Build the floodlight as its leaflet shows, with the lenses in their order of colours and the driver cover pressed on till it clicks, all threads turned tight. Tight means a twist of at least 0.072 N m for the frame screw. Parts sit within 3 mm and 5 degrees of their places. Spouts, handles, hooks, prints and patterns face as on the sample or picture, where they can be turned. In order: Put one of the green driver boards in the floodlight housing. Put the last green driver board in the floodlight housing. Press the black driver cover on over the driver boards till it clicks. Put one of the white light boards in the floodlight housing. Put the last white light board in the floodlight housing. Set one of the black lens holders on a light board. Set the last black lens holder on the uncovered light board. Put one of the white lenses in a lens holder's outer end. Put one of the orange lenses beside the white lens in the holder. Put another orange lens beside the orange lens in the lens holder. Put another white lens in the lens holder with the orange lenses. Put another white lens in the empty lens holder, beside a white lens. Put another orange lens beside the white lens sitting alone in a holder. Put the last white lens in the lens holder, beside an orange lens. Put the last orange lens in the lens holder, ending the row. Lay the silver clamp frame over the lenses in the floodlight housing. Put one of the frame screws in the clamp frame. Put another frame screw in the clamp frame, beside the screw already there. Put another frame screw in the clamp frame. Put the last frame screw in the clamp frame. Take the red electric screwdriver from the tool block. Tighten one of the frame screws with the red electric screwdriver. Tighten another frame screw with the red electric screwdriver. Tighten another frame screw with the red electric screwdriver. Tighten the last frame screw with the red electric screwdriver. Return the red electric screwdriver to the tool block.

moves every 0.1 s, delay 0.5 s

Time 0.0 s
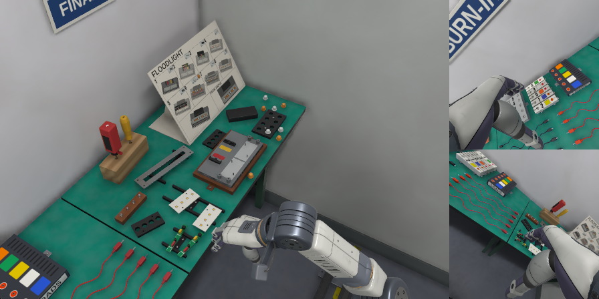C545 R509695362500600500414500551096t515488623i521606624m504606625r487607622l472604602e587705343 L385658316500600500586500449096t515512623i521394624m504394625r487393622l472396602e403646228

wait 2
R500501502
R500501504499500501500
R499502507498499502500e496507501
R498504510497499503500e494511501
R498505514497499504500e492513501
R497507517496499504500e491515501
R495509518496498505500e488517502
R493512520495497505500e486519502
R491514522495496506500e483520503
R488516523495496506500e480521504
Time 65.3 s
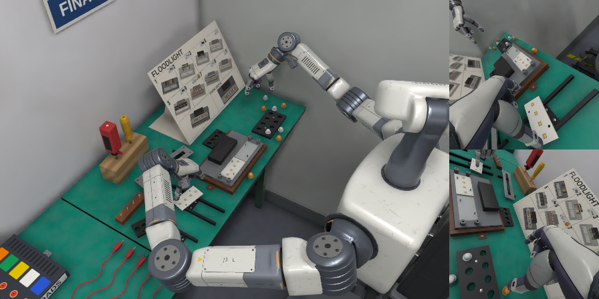C545 R534727554500600500403500476054t515499625i515594625m506544574r490540566l479539559e612709513 L472749452500600500432500427071t515512623i515395624m506456574r490460566l478461560e474700359

L500504501
L500510501
L500514501
L500515500
L500510500
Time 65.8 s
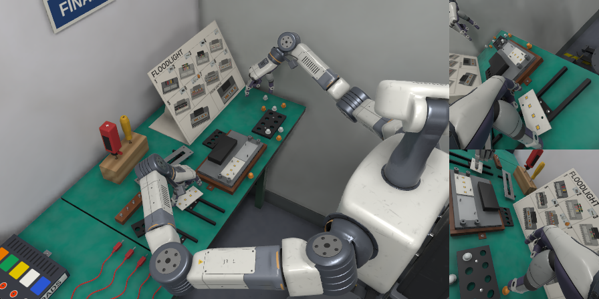C545 R534728554500600500403500476054t515499625i515594625m506544574r490540566l479539559e612709513 L470752451500600500431500428072t515512623i515395624m506456574r490460566l478461560e474702358

L500505500
hold
Lt500498500i500501500
Lt500491501i500504501
Li500507501
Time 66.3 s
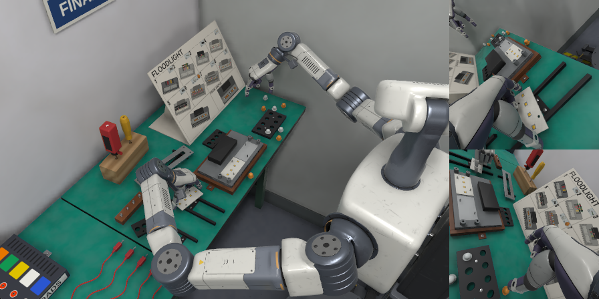C545 R534728554500600500403500476054t515499625i515594625m506544574r490540566l479539559e612709513 L470758451500600500431500428072t515512623i515395624m506456574r490460566l478461560e475704359

Lt500492501i500509501
Lt500496501i500506502
Lt500491502i500510503m500500497r500500498l501500498
Lt500490502r501500497
Lm500500497l501500497
Lm500500497r500500497l501500497
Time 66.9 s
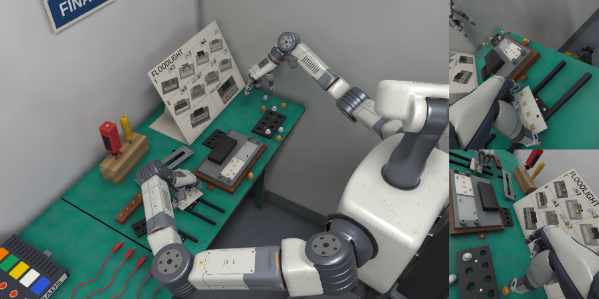C545 R534728554500600500403500476054t515499625i515594625m506544574r490540566l479539559e612709513 L470758451500600500431500428064t516506624i515398624m506456574r490460566l478461560e475705359

Lm500500497r500500497
hold
Lm500500497r500500497l500500498
L500499500
L500495500t500491502i500509502m500500497r500499498l500499498
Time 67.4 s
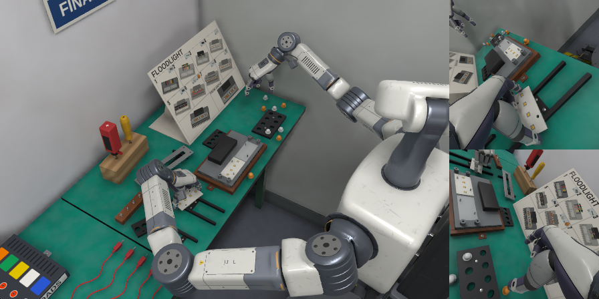C545 R534728554500600500403500476054t515499625i515594625m506544574r490540566l479539559e612709513 L470758451500600500431500428064t515506624i515399625m506456572r490460564l479461558e475705359

L501490501t500492501
L505482506500499500500i500508501l500499499
L511476512500497500500r499498499l500499500
L522474522500496500500i500507501m500500501r499499500e498488512
L531476530500496500500e500488519
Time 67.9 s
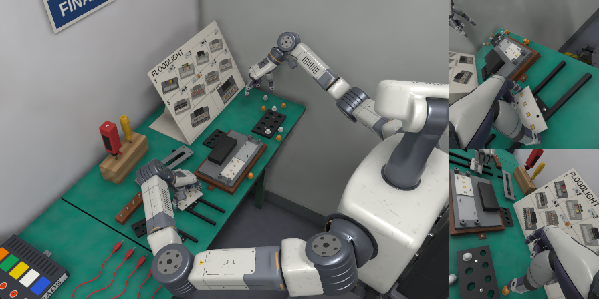C545 R534728554500600500403500476054t515499625i515594625m506544574r490540566l479539559e612709513 L470758451500600500431500428064t515506624i515399625m506456567r490460559l479461554e475704359

L537481536500496500500e503492525
L538486538500495500500e505495529
L540491538500495500500e507496531
L539492539501495500500e509497533
L540496538501496500500e511496534
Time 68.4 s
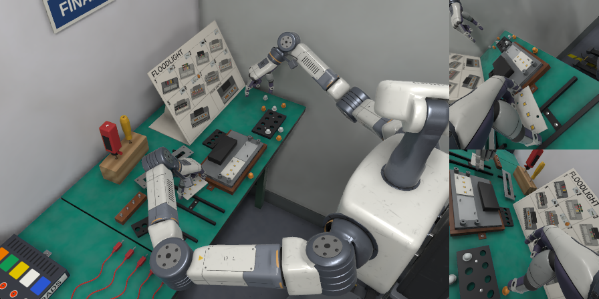C545 R534728554500600500403500476054t515499625i515594625m506544574r490540566l479539559e612709513 L476748457500600500434500425064t515506624i515399625m506456566r490458559l478459553e474701361

L539498538500496500500
L539500538500496500500
L540502539500495500500r500500501
L539507538501495500500m500500501
L537511536501495500500e522501534
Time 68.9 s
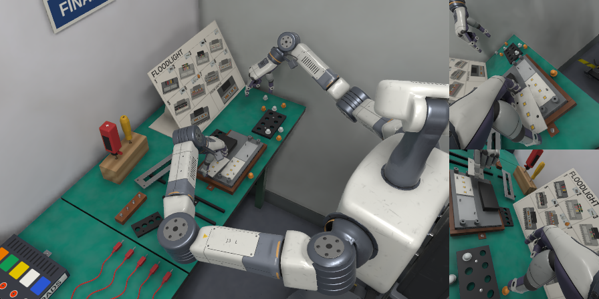C545 R534728554500600500403500476054t515499625i515594625m506544574r490540566l479539559e612709513 L495742476500600500440500420064t515506624i515399625m506456566r490459559l478459553e477698376

L527515526
L518515517500497500500
L508511508
hold
hold
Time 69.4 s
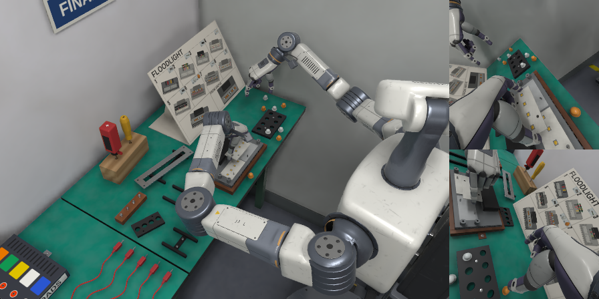C545 R534728554500600500403500476054t515499625i515594625m506544574r490540566l479539559e612709513 L515744495500600500446500416064t515506624i515399625m506456567r490459560l478459554e485697394

L499500499
hold
L499501499500501501500
L500502500
L500502500
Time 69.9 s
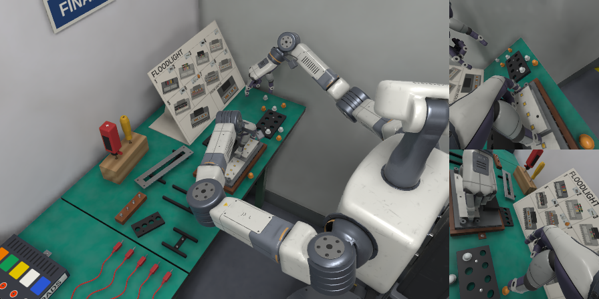C545 R534728554500600500403500476054t515499625i515594625m506544574r490540566l479539559e612709513 L521749502500600500449500414064t515506624i515399625m506456567r490459560l478459554e492699402

L500504500
L500506500
hold
L500502500
hold
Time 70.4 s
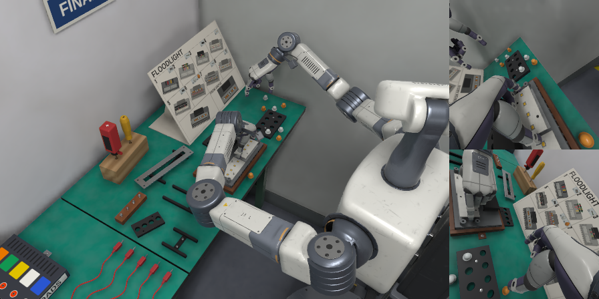C545 R534728554500600500403500476054t515499625i515594625m506544574r490540566l479539559e612709513 L521749502499600500449500414064t515506624i515399625m506456567r490459560l478459554e491699402

hold
Lt500496501i500504501
L500501500t500501500i500501500
Lt500502500i500498500
L500500500t500504500i500496500
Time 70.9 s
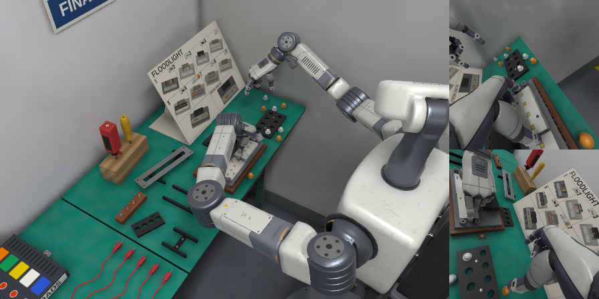C545 R534728554500600500403500476054t515499625i515594625m506544574r490540566l479539559e612709513 L521751502499600500449499414064t515506624i515399625m506456567r490459560l478459554e492700402

Lt500507498i500494498m500500502r500500502l500500501
L500499500i500497499m500500504
Lt500503499m500500505l500500502
Lt500500501i501499499m500500504r500500502
Lm500500503r500500502l501502503
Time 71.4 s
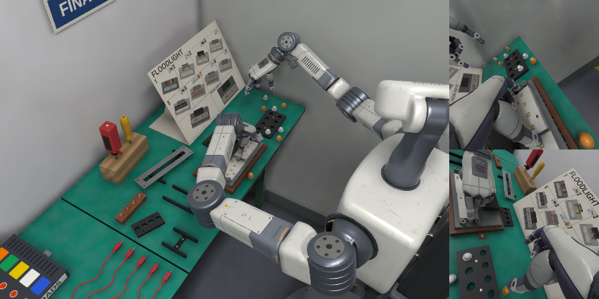C545 R534728554500600500403500476054t515499625i515594625m506544574r490540566l479539559e612709513 L521751502499600500449500414066t515508624i515397624m506456567r490459560l478459554e492700402

Lr500500502l501502503
R494502496501497500500 L500496500i500497499r500500502l501501503
R484505489502493501500 L500488500r500500502
R471509480503488502500 L497481496500498500500
R462513474504484503500 L491477490500494500500r500501501l500500501
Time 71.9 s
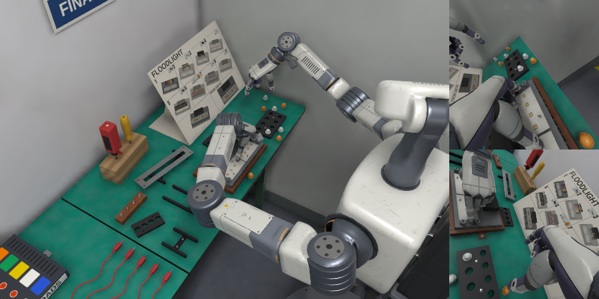C545 R534728554500600500403500476054t515499625i515594625m506544574r490540566l479539559e612709513 L521751502499600500449500414073t515514622i515396624m506456573r490459562l478459556e492700402

R457517470504481504500 L482476481500490500500t500488501i500510501r500501501
R456519469505480504500 L472476471500487500500t500496501i500504501r500501500e474484467
R457520470505480504500 L465480463500485499500t500498501r500500501e471485457
R457522470505480504500 L462482459500484499500t499498500i499502500
R460526472505480504500 L462486458500484500500t500492501i500508501m500500499r500500499l500500499
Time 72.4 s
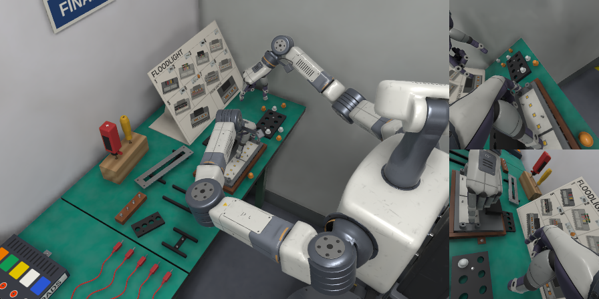C545 R526730549498600503406499465054t515499625i515594625m506544574r490540566l479539559e609710512 L520746501499600500450499413072t515513623i516395624m506456574r490459565l479461559e491698402

R463531474505481504500 L461488459500484500500t500496500i500505500m500500501r500501500l501500500
R470532479504482503500 L461490459500484500500t500499500i500501500r500501500
R480531485503486502500 L461490458499484500500t500497500i500503500m500500499r500500499l500500499e488492454
R490523493502491502500 L462491458499484500500t500498500i499500500m500501500r500499500l500500501e491491454
R497511498 L462492459500485500500t500497500i500504500m500500499r500499499l500500499e494492455
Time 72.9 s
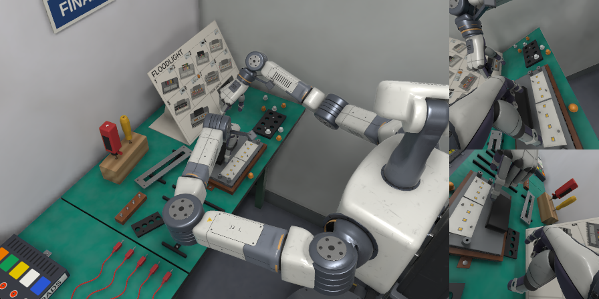C545 R504740534489599508424497435054t515499625i515594625m506544574r490540566l479539559e593710505 L506736484500600500472500404062t515506625i515402625m506456574r490460566l479461560e479692384

R500502500501498501500 L462493459500485500500t500501500i500498500m500500501r500500501l500500501e496493453
L462493458500484500500
L465494462499485500500
L472495470499489500500
L482498481500493500500
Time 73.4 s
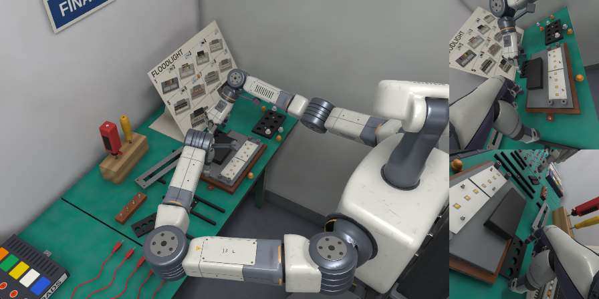C545 R493754526483598510442498419054t515499625i515594625m506544574r490540566l479539559e579708497 L484730461500600500502500400053t515500625i515407626m506457574r490460566l479461559e471687356

L492499491
L497500498500499500500
L500500501
hold
hold
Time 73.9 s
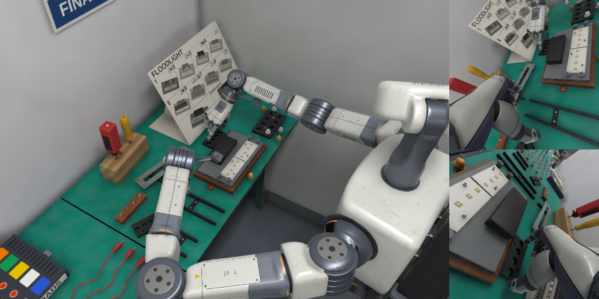C545 R493754526482598511443499418054t515499625i515594625m506544574r490540566l479539559e579708498 L470728445500600500523500403055t515501625i515405626m506456574r490460566l478461560e471686340

hold
R500500501
hold
hold
hold
R499507499
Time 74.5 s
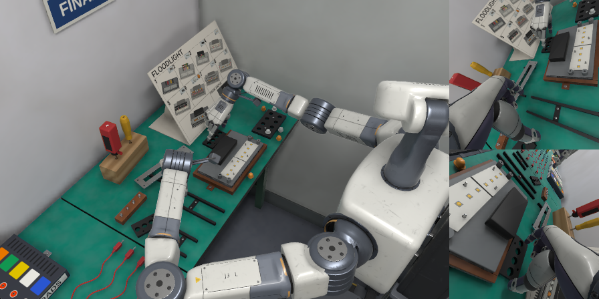C545 R493754526482598511443499418054t515499625i515594625m506544574r490540566l479539559e579708498 L469728444500600500525500403055t515501625i515405626m506456574r490460566l478461560e472686338

R499513499
R499517499
R500514500
R500508500
hold
hold
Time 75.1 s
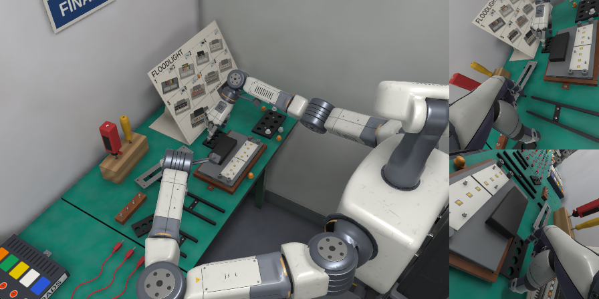C545 R493755526482598511443499418054t515499625i515594625m506544574r490540566l479539559e579708497 L469728444500600500525500403055t515501625i515405626m506456574r490460566l478461560e472686338

Rt500504500i500495500
hold
Ri500495500
Rt500505500i500495500
Rt500505500i500495500
Rt500502500i500499500
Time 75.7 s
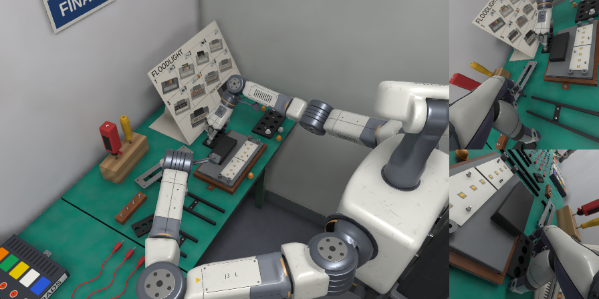C545 R493760526482598511443499418055t515499625i515594625m506544574r490540566l479539559e578709496 L469728444500600500525500403055t515501625i515405626m506456574r490460566l478461560e472686338

Rt500507501i500495501m500500499r500500499l500500499
Rt500509501i500494500m500500497r500500497l500500497
Ri501493500l501500497
Rm500500497r500500497
Rm500500497r500500497l501501498
Rm500500497l500501498
hold
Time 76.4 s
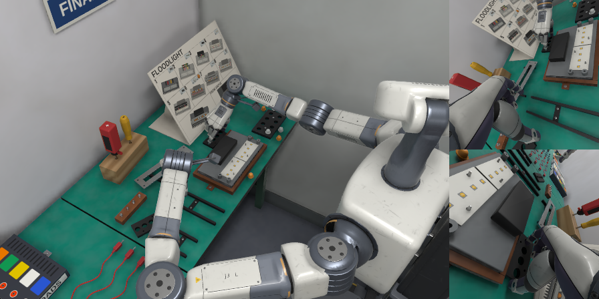C545 R493760526482598511443499418051t515500624i515588625m506544574r490540566l479539559e578709496 L469728444500600500525500403055t515501625i515405626m506456574r490460566l478461560e472686338

Ri500494500m500500497r500501498l500501498
R500499500
R500495500t501507500i500495500
R500487500r499501499
R501476499500499500500m500500501r499501500
R505466496t500506501l500500501
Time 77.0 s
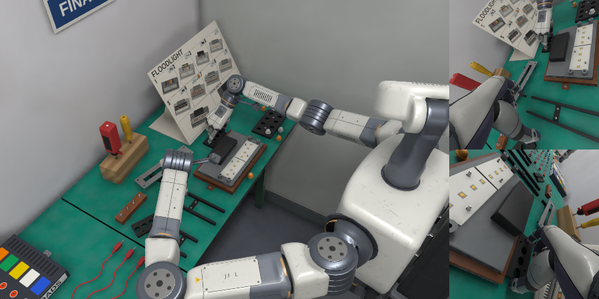C545 R493760526482598511443499418050t515500624i515587625m506544568r490540561l479540555e578709496 L469728444500600500525500403055t515501625i515405626m506456574r490460566l478461560e472686338

R511459492500498500500i500495500r500500501
R520460486499498500500
R529466479499498500500e534517512
R537480472499498500500t500505500
R541494469500498500500m500500501
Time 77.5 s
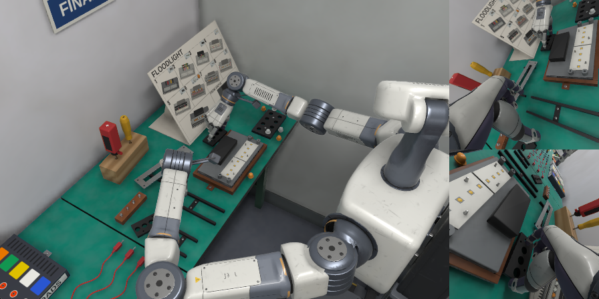C545 R493755526482598511443499418049t515501624i515588625m506544566r490541559l479541553e579709497 L469728444500600500525500403055t515501625i515405626m506456574r490460566l478461560e472686338

R541507469500498500500 L500500500
R540516470499498499500
R533521475499498499500
R524523482499498499500
R513517491
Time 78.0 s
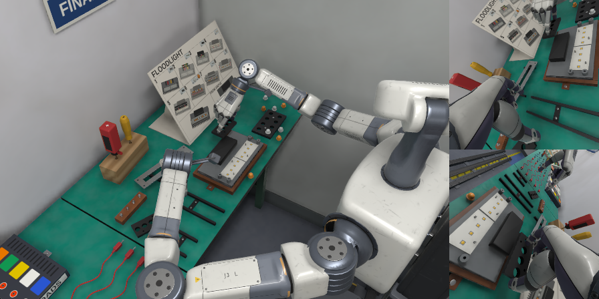C545 R504738518482598510446499416049t515501624i515588625m506544567r490541560l478541554e592715503 L469727444500600500525500403055t515501625i515405626m506456574r490460566l478461560e472685338

R505509496
hold
hold
R500500500
hold
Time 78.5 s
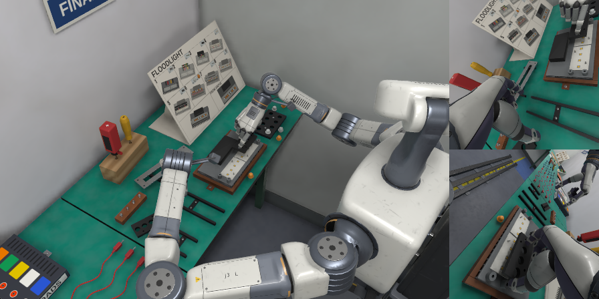C545 R522745505482598510448499414050t515501624i515588625m506544568r490541560l478541554e611729502 L469727444500600500525500403055t515501625i515405626m506456574r490460566l478461560e472685338

R499501499
R498502498
R498503498
R499503499
R500503500
R500504500
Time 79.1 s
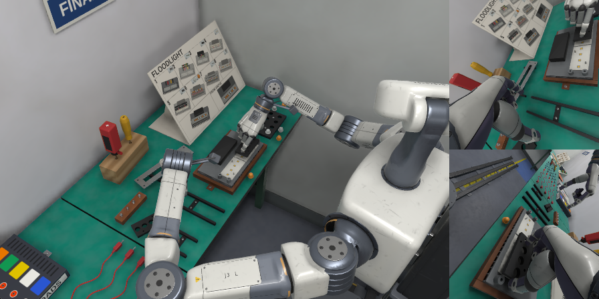C545 R523747504482598510449499414050t515501624i515588625m506544568r490541560l478541554e613730501 L469727444500600500525500403055t515501625i515405626m506456574r490460566l478461560e472685338

R500507500
R500508500
R500506500
hold
hold
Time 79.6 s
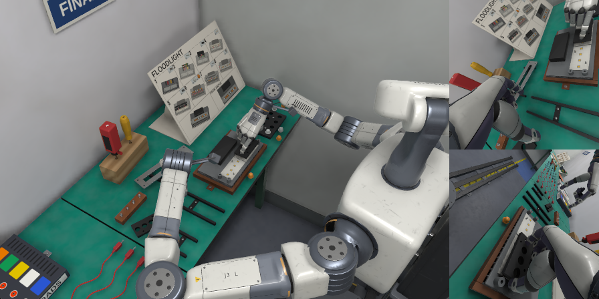C545 R522749503482598509449499414050t515501624i515588625m506544568r490541560l478541554e612730501 L469727444500600500525500403055t515501625i515405626m506456574r490460566l478461560e472685338

hold
R500500500t500503500i500498500
Rt499500500i500499500
Rt500498500i500502500
Rt500496500i500504500
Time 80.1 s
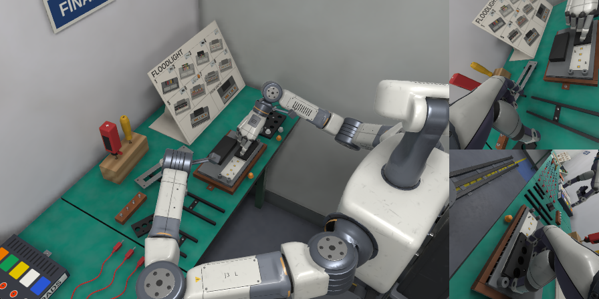C545 R522751503482598509449499414050t515501624i515588625m506544568r490541560l478541554e613731500 L469727444500600500525500403055t515501625i515405626m506456574r490460566l478461560e472685338

hold
Rt500499500i500505500m500500501r500500501l500500501
Rt500502500i500503500m500500504r500500502l500500502
hold
Rr500500502
R500495500l500500501 L497501498500502500500
R500488500 L493503495500507500500
